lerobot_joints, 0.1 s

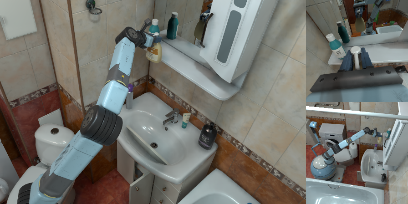R joints 31 36 81 75 -88 45 -123, 982 178 1091, 94 9 -33, 10 -100 0, 27. Camera 106 -637 1780, 54 48 -69, 72 -68 9
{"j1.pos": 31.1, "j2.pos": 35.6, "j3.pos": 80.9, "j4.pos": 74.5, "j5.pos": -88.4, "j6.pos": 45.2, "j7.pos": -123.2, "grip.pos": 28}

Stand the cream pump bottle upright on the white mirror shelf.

{"j1.pos": 25.1, "j2.pos": 38.9, "j3.pos": 78.2, "j4.pos": 65.9, "j5.pos": -87.8, "j6.pos": 46.3, "j7.pos": -128.9, "grip.pos": 1}
